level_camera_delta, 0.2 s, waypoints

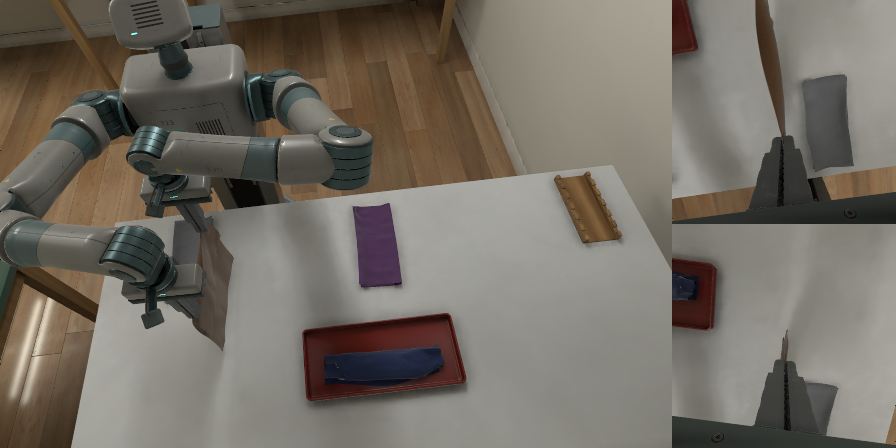R -338 812 285, 0 100 0, -100 0 -9, 2. L -356 813 488, 0 100 0, -100 0 -9, 2. Base. Camera 1934, -5 86 51, 100 6 0

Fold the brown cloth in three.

R498500523501500500498 L498500522501500500498 B500500500
